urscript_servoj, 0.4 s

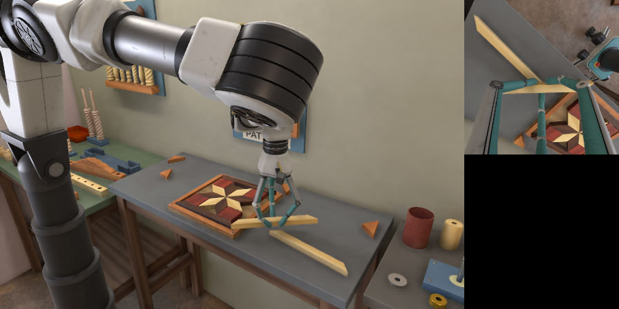R joints 20 83 -54 126 63 -68 -54, 360 -420 60, 0 0 -100, -17 99 0, 24, tips 0 -18 198, 15 7 198, -18 10 200. Torso joints 495. Base. Camera -253 -787 563, 71 58 -40, 62 -78 -4
servoj([0.3507, 1.4413, -0.9389, 2.1957, 1.0938, -1.1886, -0.9422])
rq_move(219)
set_thumb([0.000, -0.018, 0.198])
set_index([0.015, 0.007, 0.198])
set_middle([-0.018, 0.010, 0.200])
set_torso([0.495])
set_base([0.000, 0.000, 0.0000])

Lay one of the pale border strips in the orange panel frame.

servoj([0.4794, 1.2764, -0.9923, 2.1767, 1.0602, -1.3399, -1.2524])
rq_move(241)
set_thumb([0.000, -0.015, 0.198])
set_index([0.011, 0.008, 0.197])
set_middle([-0.010, 0.005, 0.197])
set_base([0.000, 0.000, 0.0001])
